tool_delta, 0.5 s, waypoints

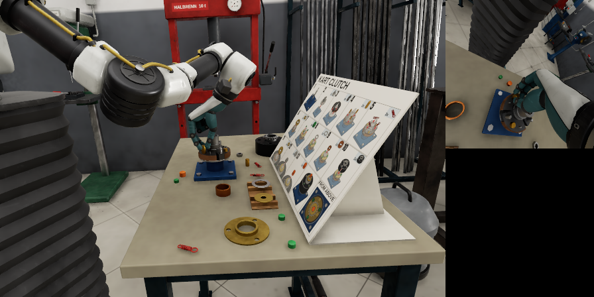R -64 240 740, 0 100 0, -98 0 20, 1, tips 15 39 124, 24 58 125, 6 51 125, -10 43 56, -22 42 51. Base. Camera 1185, -2 32 95, 100 5 0

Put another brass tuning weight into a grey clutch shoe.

R501502502500500500499t502509497i498491497m500500500r500499499l500500500 B500500500
